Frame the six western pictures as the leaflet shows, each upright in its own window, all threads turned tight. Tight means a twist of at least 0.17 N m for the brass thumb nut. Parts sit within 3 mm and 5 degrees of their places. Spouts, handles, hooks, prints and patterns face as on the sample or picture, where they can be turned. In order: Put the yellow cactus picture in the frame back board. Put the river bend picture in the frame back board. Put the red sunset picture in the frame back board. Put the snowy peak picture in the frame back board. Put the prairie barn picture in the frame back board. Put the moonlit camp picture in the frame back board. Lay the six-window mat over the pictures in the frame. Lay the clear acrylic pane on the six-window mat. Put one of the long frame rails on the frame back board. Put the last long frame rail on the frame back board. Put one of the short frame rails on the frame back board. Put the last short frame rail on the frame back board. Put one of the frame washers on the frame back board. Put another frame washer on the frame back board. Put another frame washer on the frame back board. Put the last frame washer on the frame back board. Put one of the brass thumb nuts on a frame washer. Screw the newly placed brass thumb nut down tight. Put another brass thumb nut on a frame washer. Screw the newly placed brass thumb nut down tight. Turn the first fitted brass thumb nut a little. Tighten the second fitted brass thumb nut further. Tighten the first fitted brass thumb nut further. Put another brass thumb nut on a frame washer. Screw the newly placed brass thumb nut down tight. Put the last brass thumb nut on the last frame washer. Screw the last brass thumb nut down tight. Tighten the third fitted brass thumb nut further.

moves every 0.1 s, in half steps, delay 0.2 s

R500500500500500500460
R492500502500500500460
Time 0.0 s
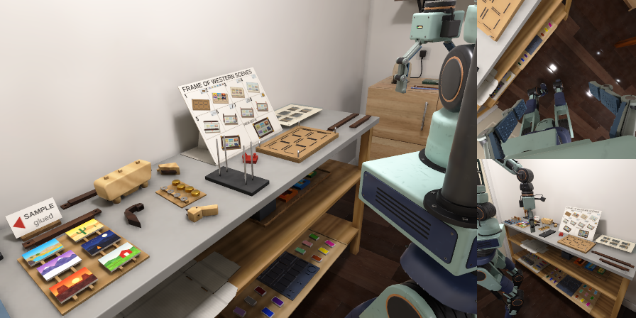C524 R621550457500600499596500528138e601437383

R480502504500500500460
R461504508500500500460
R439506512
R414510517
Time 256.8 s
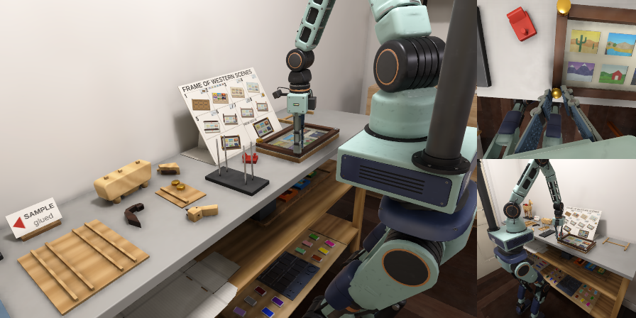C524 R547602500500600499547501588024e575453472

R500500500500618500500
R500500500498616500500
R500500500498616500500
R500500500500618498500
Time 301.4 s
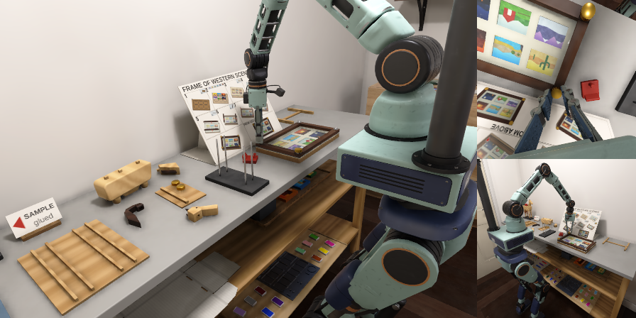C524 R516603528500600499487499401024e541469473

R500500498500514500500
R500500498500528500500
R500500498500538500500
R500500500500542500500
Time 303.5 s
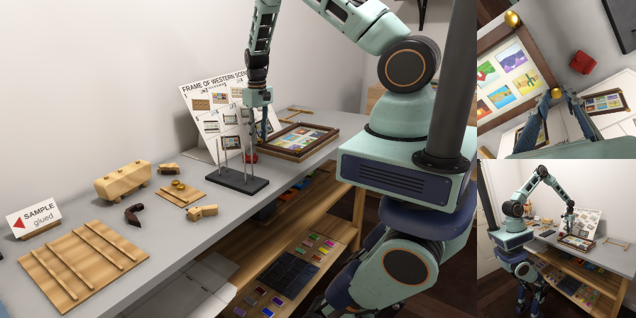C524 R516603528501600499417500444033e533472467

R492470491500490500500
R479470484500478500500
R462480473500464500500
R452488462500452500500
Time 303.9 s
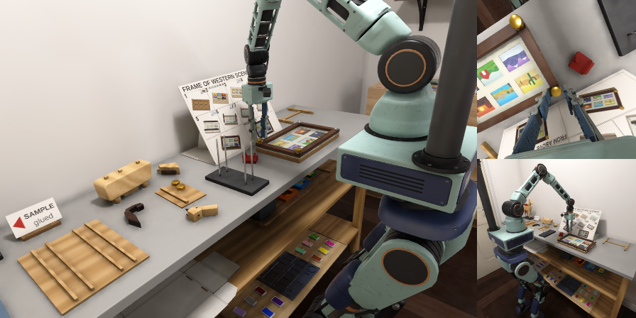C524 R516599527501600499419500441033e534470465

R440492450500440500500
R430492444500432500500
R420492436500422502500e497492482
R415494431498416502500
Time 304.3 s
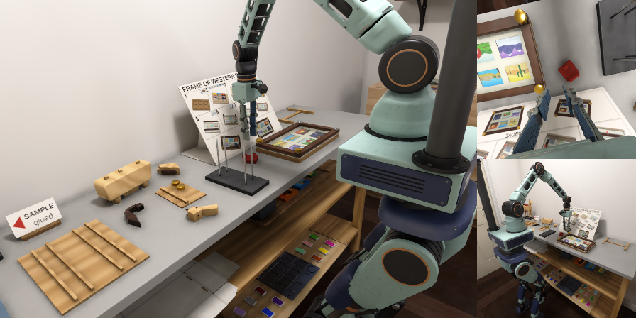C524 R506595519501600499445500417033e534467460

R415494431498414500500
R413498429500412500500
R413504427500414500500
R413510427498414500500
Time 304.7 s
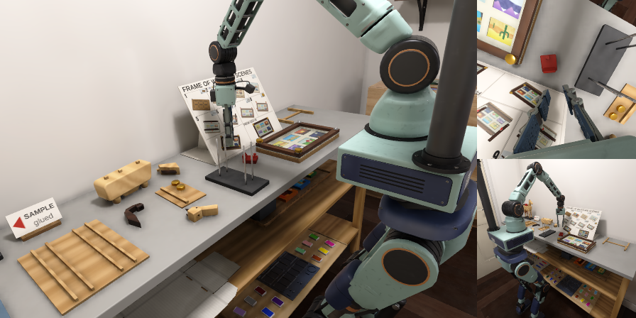C524 R487594505501600499504499400033e532466456

R419516420498414502500
R430520412500414502500
R442520411500420502500
R453520415498426500500
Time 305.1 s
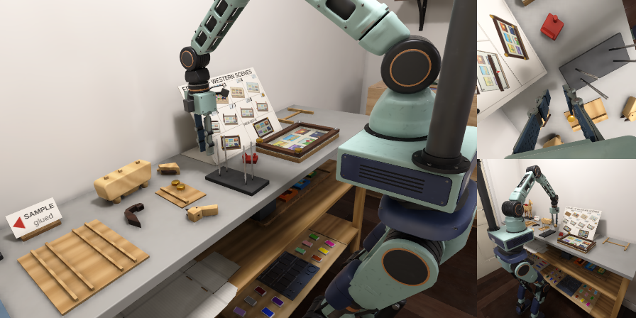C524 R467596486501600499571499429033e525471451

R464518430498438500500
R470518439500448502500
R474514452500458502500
R481512463498468500500e492512502
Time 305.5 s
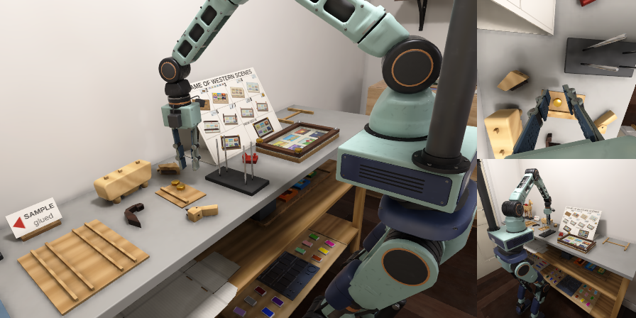C524 R457601469501600499597498475033e520475447

R487510476498478500500e495510505
R491506485500488500500e496506499
R496500491500494500500
R500500498
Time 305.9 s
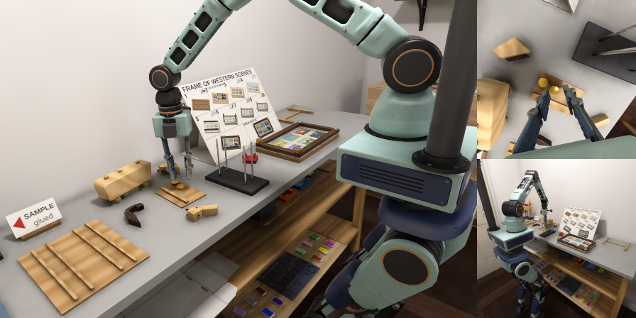C524 R454603462501600499600499496033e519477447

R500500502
hold
R500502500
R498508500
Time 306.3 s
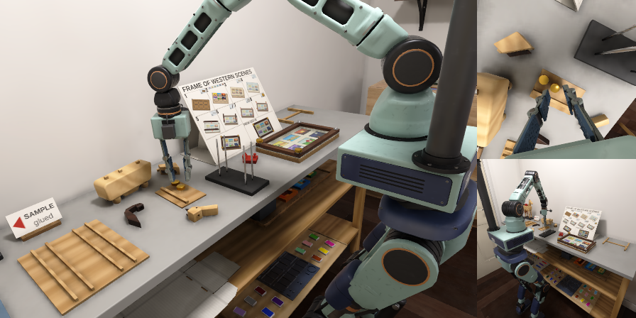C524 R453603461501600499600499499033e519477447

R498516502
R496524503
R496528503500502502500
R498526500
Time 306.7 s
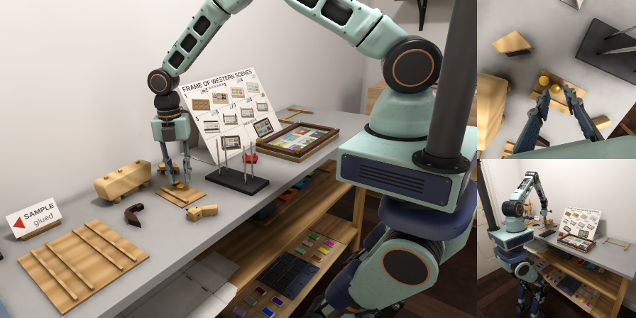C524 R453605461501600499600499499033e518479447

R500518500500500500500
R500508500
hold
R500500500500500500466
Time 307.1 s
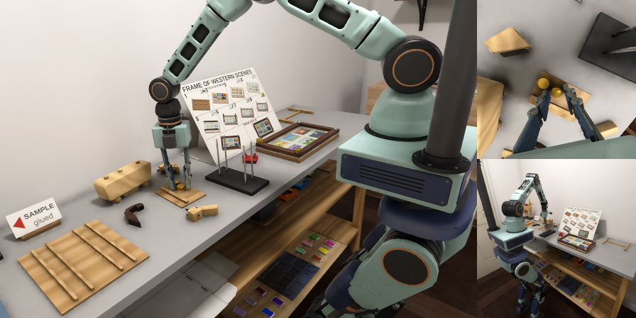C524 R452610461501600499600499498033e516482448

hold
hold
hold
hold
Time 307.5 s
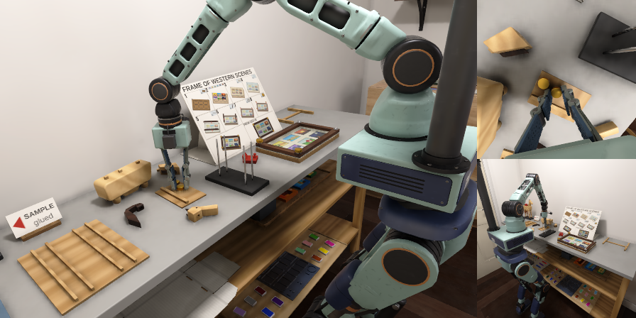C524 R452610461501600499600499498024e516482448

hold
R500488500
R502476502500498500500
R511468514500490500500
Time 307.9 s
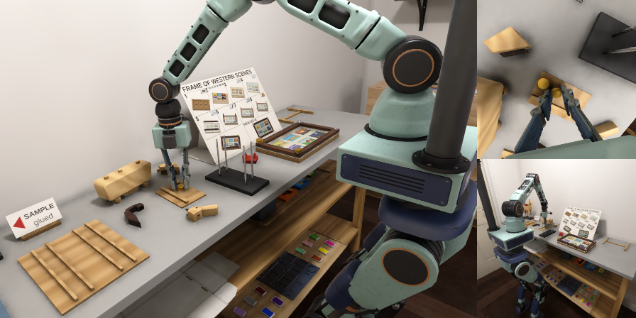C524 R452610461501600499600499498024e516482448

R524466530500478500500
R541474553500464500500
R556484571500450500500
R569488584500438500500
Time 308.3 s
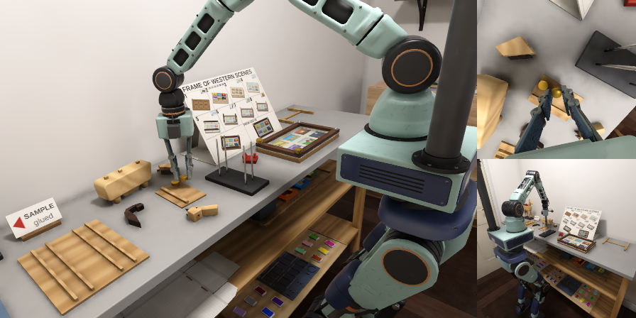C524 R456603466500600500599500510024e520477450

R577486591500434498500
R583486592500432498500
R587486591500430498500e572482568
R591486591500426500500
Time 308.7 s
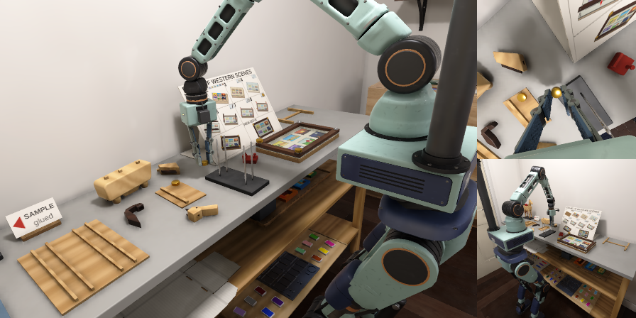C524 R471600484501600500584500554024e531471462

R589488591500428500500
R586490589500428500500
R586490589500428498500
R586492589500430498500
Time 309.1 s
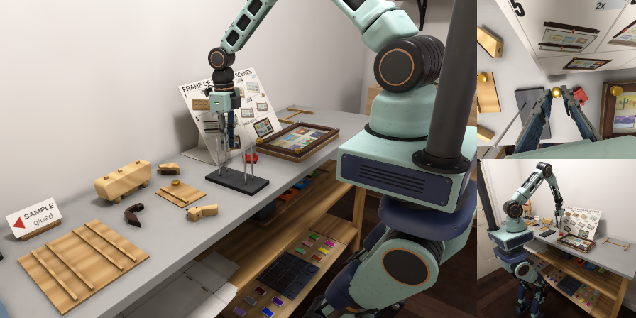C524 R491597504500600499544500590024e547468476

R589494593500428500500
R589496593500428500500
R588498589500428500500
R586500589502428500500e579526540
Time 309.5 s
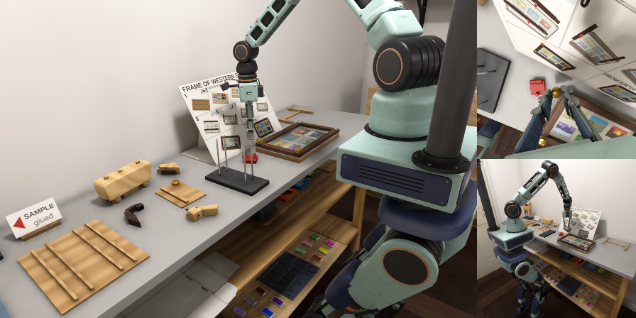C524 R510596524500600499491501600024e564469487

R589500591502428500500
R589500593500428500500
R587502591500428500500
R586502589500428500500
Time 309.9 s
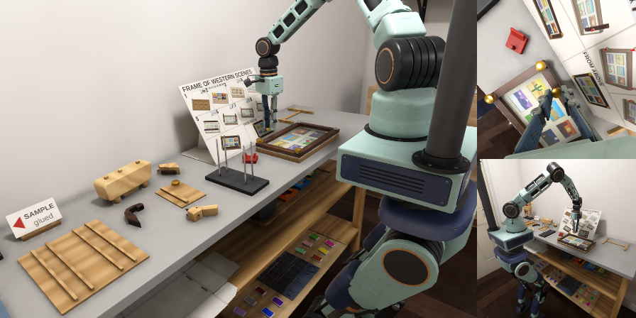C524 R529595544501600499441501581024e581474495

R584502588502430500500
R577502581502436502500
R568504570502444500500
R556510557502454500500
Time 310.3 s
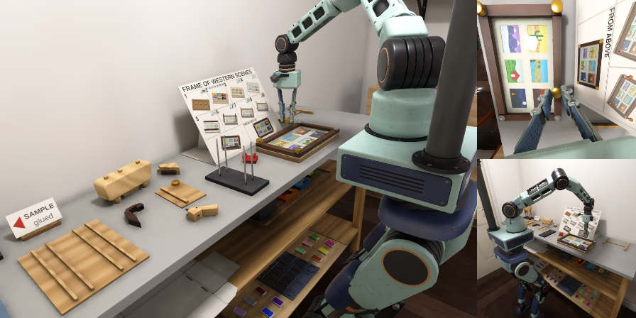C524 R550596566500600499406500534024e597487503

R541514545502464500500
R528512531500476500500
R518508519500484500500
hold
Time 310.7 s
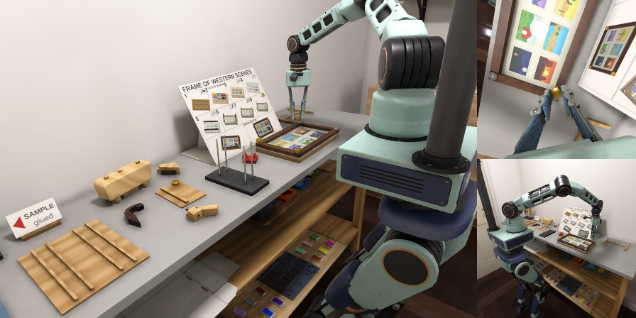C524 R560598576500600499400500507024e601495507

R502500502502498500500
R500500500
hold
hold
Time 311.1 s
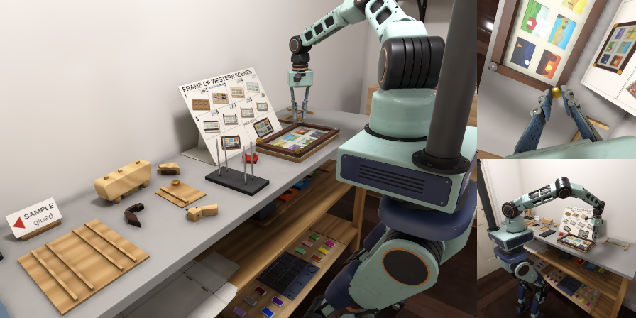C524 R561599577500600499400500503024e601496507

R499500504
R500502510
R502504512
R502502512
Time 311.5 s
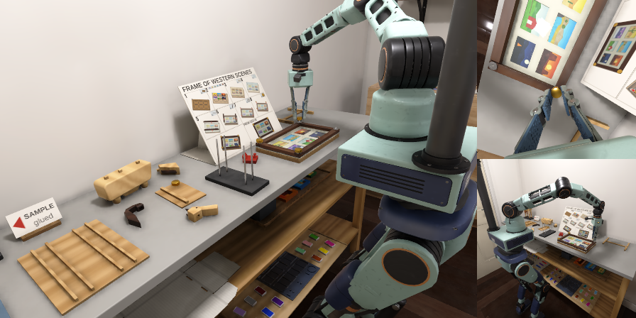C524 R561599578500600499400500503024e601496507

R502502508
R500504502
R500506500
R500508500
